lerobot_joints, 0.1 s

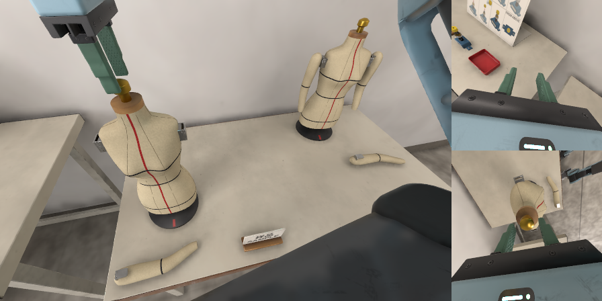R joints 161 -5 -120 59 -38 89 155, 525 30 461, 2 0 -100, -97 23 -2, 48. L joints 88 72 -48 127 -142 88 67, 546 416 362, 76 33 -56, 39 -92 -2, 42. Torso joints 399. Base. Head -22 48. Camera 190 -29 601, 62 -25 -74, -37 -93 0
{"right_j1.pos": 160.7, "right_j2.pos": -4.7, "right_j3.pos": -119.9, "right_j4.pos": 58.9, "right_j5.pos": -38.0, "right_j6.pos": 89.4, "right_j7.pos": 154.7, "right_grip.pos": 43, "left_j1.pos": 88.5, "left_j2.pos": 71.6, "left_j3.pos": -47.7, "left_j4.pos": 127.1, "left_j5.pos": -142.1, "left_j6.pos": 88.4, "left_j7.pos": 66.7, "left_grip.pos": 38, "t1.pos": 398.8, "forward.pos": 0.0, "left.pos": 0.0, "turn_left.pos": 0.0, "pan.pos": -21.8, "tilt.pos": 48.0}

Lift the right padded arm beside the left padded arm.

{"right_j1.pos": 161.0, "right_j2.pos": -5.3, "right_j3.pos": -119.4, "right_j4.pos": 56.6, "right_j5.pos": -37.6, "right_j6.pos": 91.5, "right_j7.pos": 154.0, "right_grip.pos": 43, "left_j1.pos": 88.5, "left_j2.pos": 71.6, "left_j3.pos": -47.7, "left_j4.pos": 127.0, "left_j5.pos": -142.1, "left_j6.pos": 88.4, "left_j7.pos": 66.7, "left_grip.pos": 38, "t1.pos": 398.8, "forward.pos": 0.0, "left.pos": -0.1, "turn_left.pos": 0.0, "pan.pos": -21.7, "tilt.pos": 48.0}
